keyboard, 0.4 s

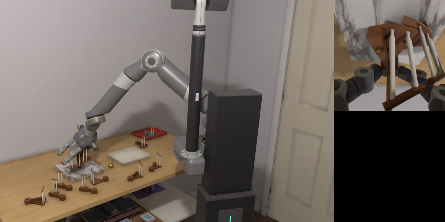R -431 768 1748, -39 84 37, -70 -2 -71, 21, tips 0 -23 175, 30 101 174, 0 21 178, -30 95 176. Base. Camera 873, 1 29 96, 100 -4 0

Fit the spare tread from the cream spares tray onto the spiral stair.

> f1 z3 thumb 0 -24 9 middle 0 37 17
